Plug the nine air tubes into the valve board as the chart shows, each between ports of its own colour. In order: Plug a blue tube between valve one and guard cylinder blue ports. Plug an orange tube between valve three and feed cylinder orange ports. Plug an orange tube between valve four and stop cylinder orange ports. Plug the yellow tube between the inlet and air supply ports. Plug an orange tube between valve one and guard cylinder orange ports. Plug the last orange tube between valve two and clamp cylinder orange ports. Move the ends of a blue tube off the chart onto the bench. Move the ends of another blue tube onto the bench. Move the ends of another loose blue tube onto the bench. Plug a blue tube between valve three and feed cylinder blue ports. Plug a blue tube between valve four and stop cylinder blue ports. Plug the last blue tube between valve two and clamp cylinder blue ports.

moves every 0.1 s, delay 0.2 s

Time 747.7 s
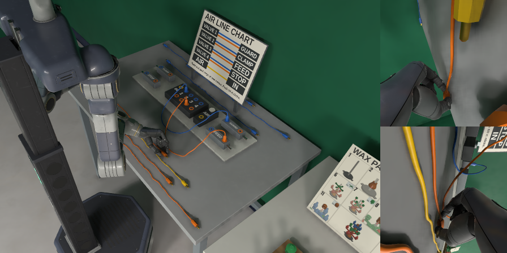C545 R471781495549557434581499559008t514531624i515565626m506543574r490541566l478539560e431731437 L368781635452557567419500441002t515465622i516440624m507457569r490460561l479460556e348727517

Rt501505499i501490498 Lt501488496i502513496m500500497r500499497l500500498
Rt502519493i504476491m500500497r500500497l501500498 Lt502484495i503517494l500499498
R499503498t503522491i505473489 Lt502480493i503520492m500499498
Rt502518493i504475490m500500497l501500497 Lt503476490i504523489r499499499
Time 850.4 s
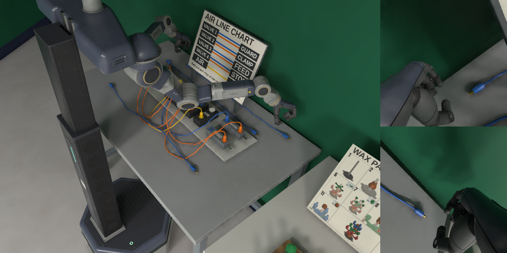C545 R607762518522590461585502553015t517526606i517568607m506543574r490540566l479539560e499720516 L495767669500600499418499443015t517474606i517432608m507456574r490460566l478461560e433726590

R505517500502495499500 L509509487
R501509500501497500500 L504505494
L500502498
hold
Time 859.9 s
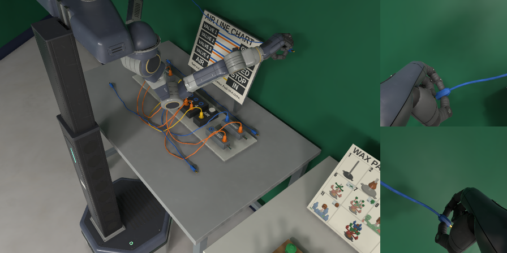C545 R593675527588544515537414536004t517533606i518559608m507544567r490541560l479541554e480720516 L488675666560567544447575460004t517467607i519442608m507456567r490459560l479459554e434717587

R470542476500493503500l500500498 L470541477497504499500
R470542476500493503500m500500498 L469541478497503499500
R470542476500493503500 L470542477497502499500
R471542476500493503500 L470541477497502499500
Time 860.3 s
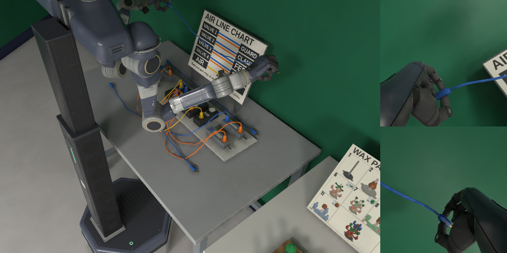C545 R578695516585547524536415539004t518533607i519559608m507544565r490542558l479541552e459730489 L473695655563568537446573459004t517467607i519442608m507456567r490459560l479459554e408729572

R471542476501494503500 L470541478497503499500
R471542476501494503500 L470541479497503499500
R471541476500494503500 L470541478497503500500
R471541476500494503500 L470540477498503500500
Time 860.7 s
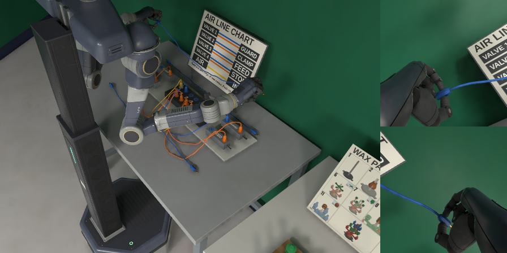C545 R566711507581549532535416541004t518533607i519559608m507544564r490542558l479541552e445729477 L461711647565568533445572458004t517467607i519442608m507456567r490459560l479459554e387729560

R471541476500493503500e476490489 L471539478498503499500
R471540476500494503500 L471539478497502500500
R473537478497497505500 L473536479496501503500
R475533480494500508500 L475533480496501506500
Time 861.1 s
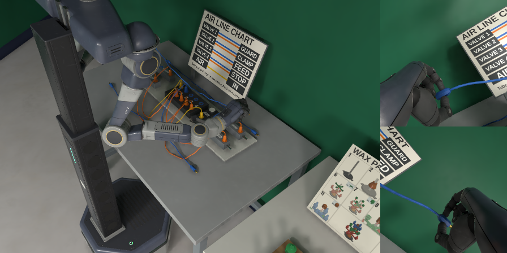C545 R553729497576552539534417545004t518533607i519559608m507544564r490542558l479541552e432724470 L448729637567569528444571458004t517467607i519442608m507456567r490459560l479459554e368722546

R476530482491502511500 L477530482496500509500
R478527483488505512500e478483483 L478528483495498512500e483483487
R479525484488506513500t500503499m500500501 L479526483495498513500
R479526484488506513500t500502499i500498499m500500502r500500501l500500501 L479526483495498513500
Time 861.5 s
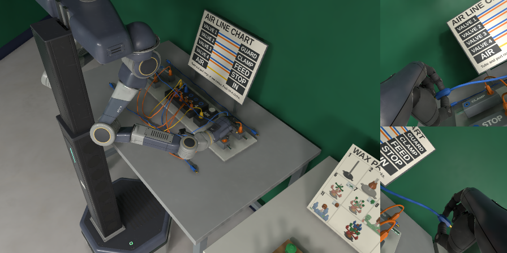C545 R541744489569566532545428552004t518533607i519559608m507544564r490542558l479541552e423719466 L437744628558578524437562453004t517467607i519442608m507456567r490459560l479459554e362715537

R479526483487506513500l500500502 L479526483496497514500
R480526484487506513500m500500502r500499502 L479526484496497514500
R480526484487507513500e493478471 L480526484495498513500
R480526484487507513500e497480473 L480527484495498513500
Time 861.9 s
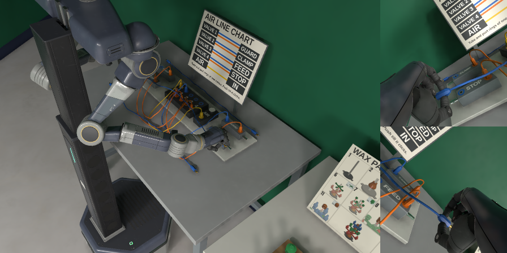C545 R531756481555582512563449558004t518533607i518559608m507544566r490542559l478541553e414711459 L426756621540589521428545447004t517467607i519442608m507456567r490459560l479459554e355707531

R483526486488505512500e497494496 L482527486494498513500
R487527489489504512500e497510521 L484528489493498514500
R490530491489503513500e501519531 L489530493492499514500
R493531493488501513500e507521530 L493531496491500513500
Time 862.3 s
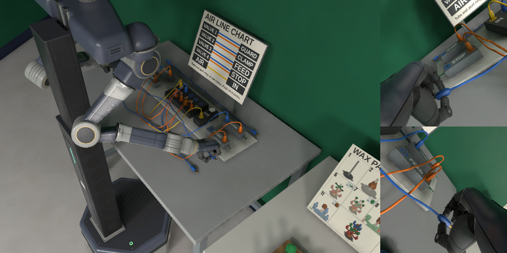C545 R522770473536593490577476559004t518533607i518559608m507544567r490541560l478541554e412706454 L416770614518598513422522441004t517467607i519442608m507456567r490459560l479459554e353703529

R496528495490500511500i501497498 L495528498492500511500
R498522496494500508500t500503499i501496498 L496522498494500508500
R498514498497500505500t500504499m500500499r500501499 L498514498496500505500
R499507499t499503499i500497499l500500499 L499507499
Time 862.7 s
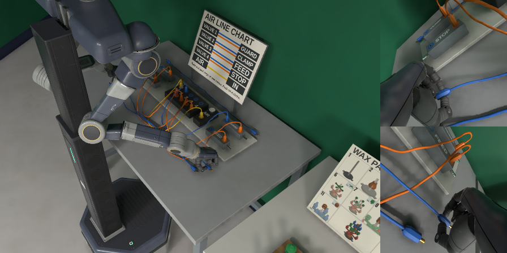C545 R519781470522595477580496560004t518533607i518559607m507544567r490541560l478541554e414712462 L413782612503600503420504440004t517467607i519442608m507456567r490459560l479459554e357708530

R499503499t500502499 L499503500
Rm500500501r500499500l501500500
R500500500r500499501
Rl501500501
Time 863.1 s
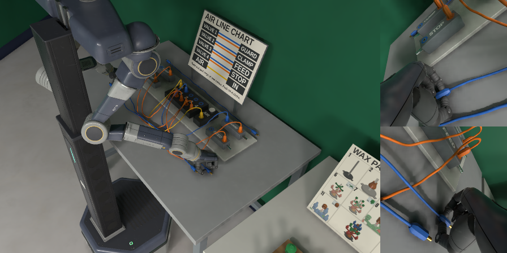C545 R519784470519595476580499560004t517533607i518559608m507544566r490542559l478541553e416714464 L412785612500600500420500440004t517467607i519442608m507456567r490459560l479459554e359710532

hold
hold
L501500500
R501500501
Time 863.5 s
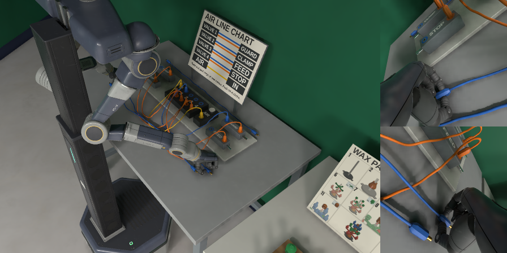C545 R519784470519595476580499560004t518533607i518559608m507544567r490541560l479541554e416714464 L412785612500600500420500440004t517467607i519442608m507456567r490459560l479459554e359710532

hold
hold
Rm500500501 Lt501499499i500502499
Rt500501500i500499500 Lt500499500i500501500
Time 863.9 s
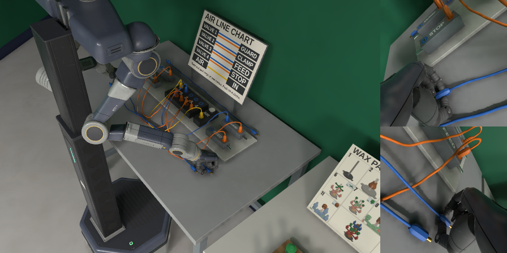C545 R519784470519595476580499560004t518533607i518559608m507544567r490541560l479541554e416714464 L413785612500600500420500440004t517467607i519442608m507456567r490459560l479459554e359710532

Rt500499500i500501500m500500499 Lt500501500i500499500
Rt500498500i500502500m500500499 Lt500502500i500498500
Rt500497500i500503500 Lt500504500i500497499
Lt500504500i500496500
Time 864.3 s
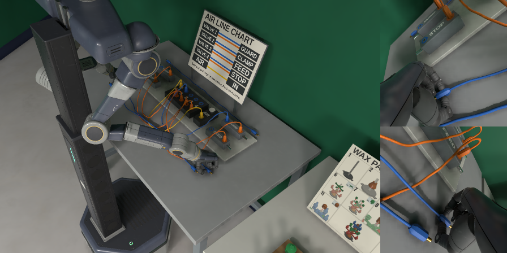C545 R519784470519595476580499560005t518532607i518560608m507544567r490541560l479541554e416714464 L413785612500600500420500440006t517468607i518440608m507456567r490459560l479459554e359710532

Rt500499500i500502500m500500501r500500501l500500501 Lt500502500i500496500m500500501r500500501l500500501
Rm500500504r500500502l500499502 Li499497500m500501504r500501503l500501502
Rm500500506r500500503l500500503 Lm500501505r500501505
R500495500r499500503 L500496500m500501505
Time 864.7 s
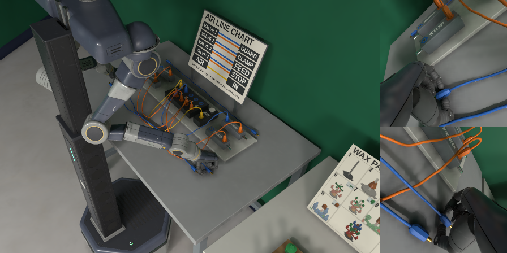C545 R519784470519595476580499560009t518530607i518563608m507544568r490541561l479540555e416714464 L413785612500600500420500440011t517472607i518436608m507456569r490459561l479460555e359710532

R500487500m500500503l500500502 L500489500r500500502l500500502
R501477501r500500502 L500480501r500500502
R502469503502500499500m500500501l500499501 L501472502501500499500
R506465510505499498500 L504467508502500497500m500499501l500500502
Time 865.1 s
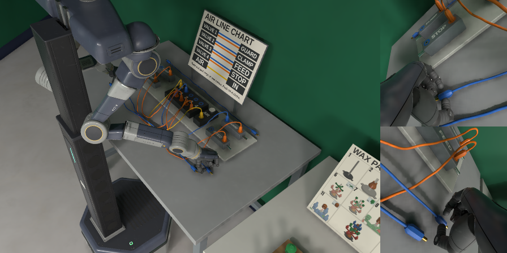C545 R519780470519595476580499560009t518530607i518563608m507544573r490541564l479540558e416714464 L413781612500600500420500440011t517472607i517435608m507457573r490460565l478460557e359710531

R512465518509498498500r500499501l500499501 L509467514503500495500
R518467525513498497500 L514469522506500493500
R521469530516498495500r500499501 L517470529508500491500
R522470532518498495500e516513507 L519471532508500489500l501501501
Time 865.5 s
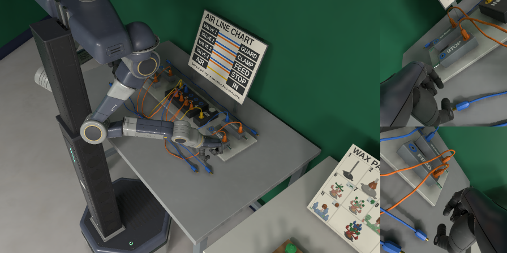C545 R524763478524597489578488561009t518530607i518563608m507544574r490540565l478539559e417715464 L417765618507600506421510440011t517472607i517435608m507456574r490460566l478460559e360710532

R522470532518498495500 L520471532508500489500
R523471531515498496500 L519472532508500489500
R523475531513498498500 L520473532508500490500
R525483528507499502500 L523478531505500494500
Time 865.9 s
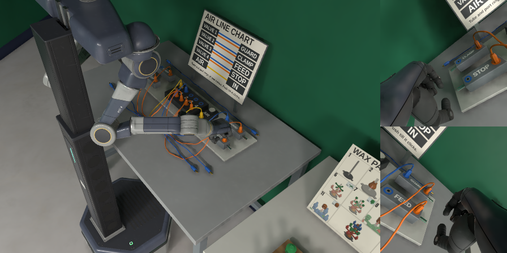C545 R534752491530595512575469558009t518530607i518563608m507544574r490540566l478539559e423719466 L425754631522596516423527442011t517472607i517435608m507456574r490460566l479461560e363716537

R526492525499500507500 L527485530501500499500
R528498524493501511500 L532493530497501505500
R529501523490502514500 L535500531493501510500
R529503523489502515500 L537503531491500513500
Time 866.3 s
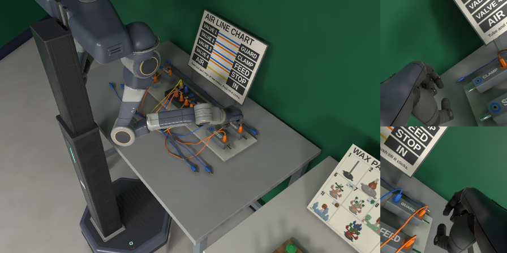C545 R547746504522596516577473558009t518530607i518563608m507544574r490540566l478539559e445729478 L439745646526595519424532444011t517472607i517435608m507456574r490460566l479461560e381728554

R528503522489501514500 L538503529490500514500
R528502521489501514500 L537503528490501513500
R527502521489501514500 L534503527491501512500
R524507519491501511500 L529509524494500510500
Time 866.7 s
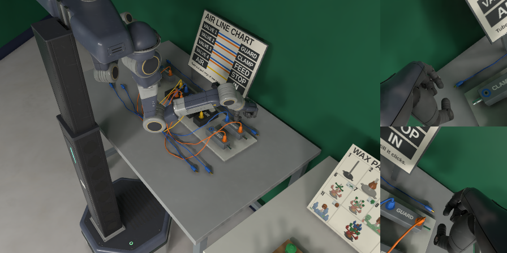C545 R558747513502600502581498558009t518530607i518563608m507544574r490540566l478539559e465730493 L453748657509599506420511441011t517472607i517435608m507456574r490460566l479461560e405730570

R522514517492501508500 L523517519496500507500
R517524514495500505500 L517526513498500504500
R513532511498500502500 L512533510
R511536508 L509535508
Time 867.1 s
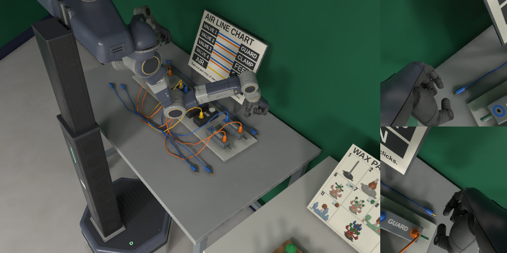C545 R568752521484598489581519556009t518530607i518563608m507544574r490540566l478539559e483723506 L466754666495600496419493442011t517472607i517435608m507456574r490460566l479461560e424723585

R510535507 L508533507
R507528506 L507527505
R505519504 L504518503
R502510501 L501509501
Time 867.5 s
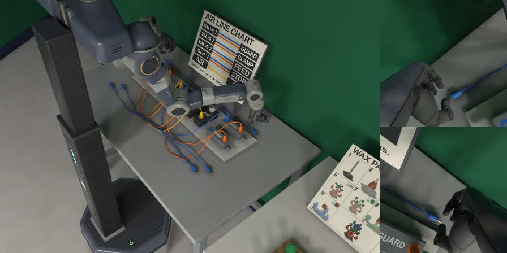C545 R573768524482598488580521556009t518530607i518563608m507544574r490540566l478539559e486721507 L470769670494600496419492442011t517472607i517435608m507456574r490460566l479461560e425722587

hold
hold
hold
hold
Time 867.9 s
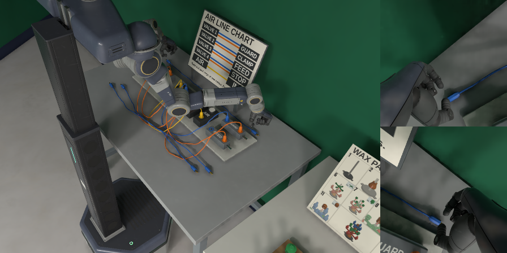C545 R574772525483598488580521556009t518530607i518563608m507544574r490540566l478539559e487721507 L471772671494600496419493442011t517472607i517435608m507456574r490460566l479461560e425722587

hold
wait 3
R499505499 L499505499
R500512500 L499513500
R500519500500499500500 L499519500
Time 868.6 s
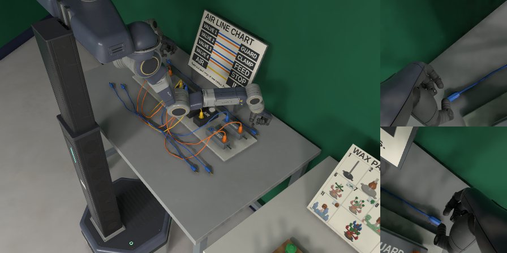C545 R574772525484598488581520556009t518530607i518563608m507544574r490540566l478539559e487721506 L471772671494600496419493442011t517472607i517435608m507456574r490460566l479461560e425722587

R500521500 L499520500
R500519499 L499518499
R499514499500500500500 L499514499500501500500
R498509499 L499509499
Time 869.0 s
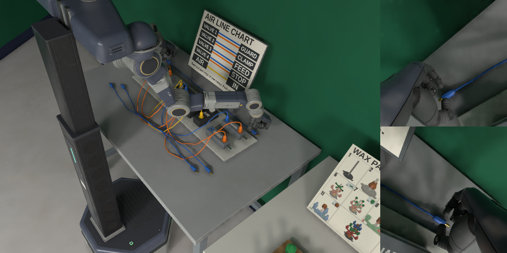C545 R575779525483598488580521556009t518530607i518563608m507544574r490540566l478539559e487721506 L471780671494600496419493442011t517472607i517435608m507456574r490460566l479461560e424722588

R498505499 L499504499500500500500
L499501499
Ri499501500
Lt500500499
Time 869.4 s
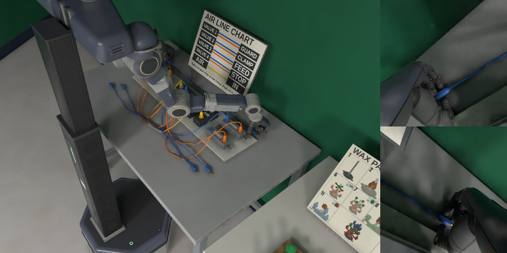C545 R575784525483598488580520556009t518530607i518563608m507544574r490540566l478539559e487721505 L471785671494600496419493442011t517472607i517435608m507456574r490460566l479461560e424722589

hold
Rt500504500i500498501 Lt500496500i500503500
Rt500503499i500499500 Lt500495500i501505500
Rt501509496i502493497m500500498r500501498l501501499 Lt500496500
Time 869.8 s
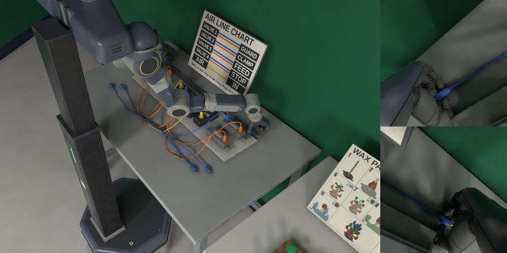C545 R574784525483598488580520556009t518530607i518563607m507544574r490540566l478539559e487721505 L471785671494600496419493442011t517471606i517435608m507456574r490460566l479461560e424722589

Rt502515492i503486492m500500497r500500497l501501497 Lt500497500i500504500
Rt502516492i503485492m500500497 Li500501500
Rm500500497r500500497 Lt501498498i501505497m500500499r500500499l500500499
Rt501514492m500500497r500500497l500500498 Lt501491494i502511493m500500497r500500497l500500497
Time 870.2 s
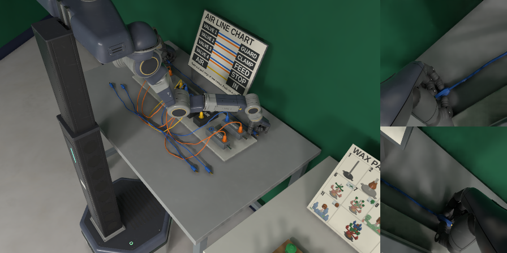C545 R574784525483598488580520556002t518535605i519560607m507544571r490540564l479540557e487721505 L471785671494600496419493442004t517467607i518440608m507456574r490460566l479461560e424722589

Rt501513492i503487493m500500497l500500498 Lt502488493i503514492l501500497
Rt500511493i502489494m500500497r500500497l500500498 Lt501490495i502510495m500500497r500500497
Rt500510494i501490495m500500497l500501498 Lt501490496i501511496m500500497r500500497l501499497
Rt500508495i499491495m500500497r500501497l500501498 Lt501492497i499509496m500500497
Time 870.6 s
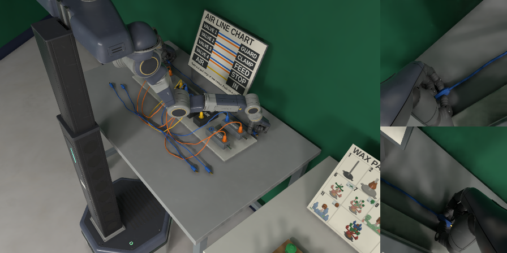C545 R574784525483598488580521556002t519535606i519560607m507544568r490540561l479540555e487721505 L471785671494600496419493442002t518466605i519442606m507456572r490460564l479461558e424722589

Rt501508496i501492496m500500497l500501498 Lt501493497i501508496m500500497r500500497
R500500499t500507496i501493496r500501498l500501498 Lt500495498i501506497m500500497r500500497l500500498
Rt500506497i501494497m500501498 Lt501497499i501504498m500500497l500500498
Rr499501499 Lt500498499i500503499m500500497r500499497l500500498
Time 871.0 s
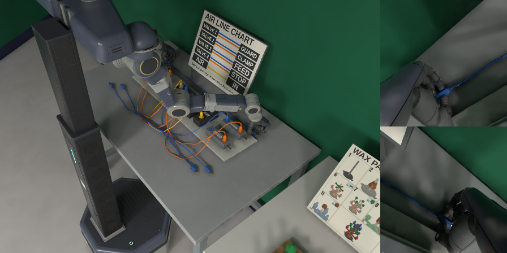C545 R574784525483598488580521556002t518535606i518560607m507544565r490541558l478541552e487721505 L471785671494600496419493442002t518466606i518442608m507456568r490460561l479460555e424722589

Lt500499499l500499499
Rr499501499 Li500502499r499498499
Rt500505497r500501499 Lt500500499m500500501r499499501l500499501
Ri501495498 Lm500500503r500500502l500500502
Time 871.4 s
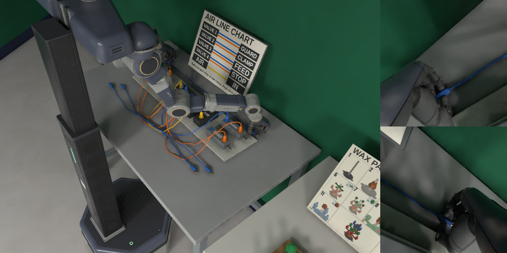C545 R574784525483598488580521556003t518535606i518560607m507545563r490542557l478542551e487721505 L471785671494600496419493442003t518466606i518441608m507456565r490459557l479460552e424722589

L499500499r500500503
Rt501506498i501494498 Lt500498499i501504498r500500501
Lt500497499m500500499r500499499l500500499
Lt500496499i501505498m500500497r500499498
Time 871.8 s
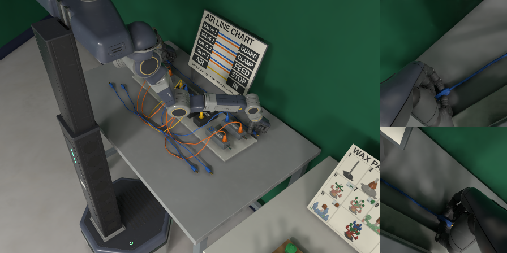C545 R575784525483598488580521556003t518535605i518560607m507545563r490542556l478542551e487721505 L471785671494600496419493442003t518467606i518441608m507456567r490459559l478459554e424722589

Rr500501500 Lr500499497l500499498
Ri501495498 Lm500499498
R499496500t500505498i501496498 L499496498m500499498
R499489501t500504498 L498489497t500497499m500499499
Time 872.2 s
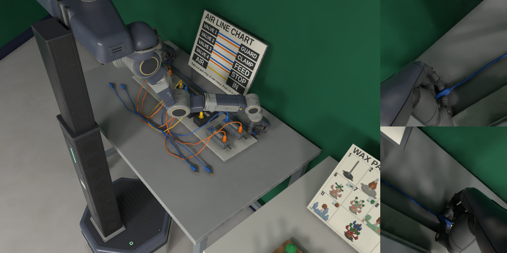C545 R575784525483598488580521556003t518535606i518559607m507545563r490543556l478542551e487721505 L471785671494600496419493442003t518467606i519442608m507456565r490458558l478459553e424722589

R500480502 L497480497i500503499
R500473502 L496473495t500498499m500501502r500500501
R500472502i500497498 L497472495m500501503l501501501
R500476502m500500501 L497477496t500499499i500502499r500501502l501501502
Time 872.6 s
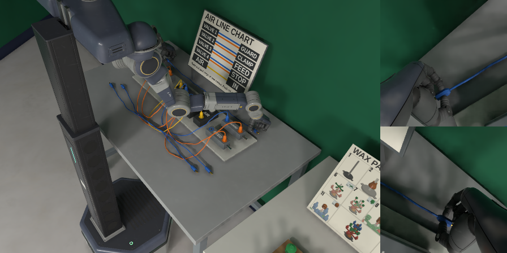C545 R575778526483598488580521556003t518535606i519559608m507545563r490543556l478542551e487721506 L470779670494600496419493442003t517467606i518442608m507455563r490458557l478458552e423723586

R500484502 L498484497m500500503r500501503l501501503
R500492501i501496498 L499492498m500500503r500501503
Ri501495498 Lm500500503r500501503l500501502
R500499499t501505498m500500499
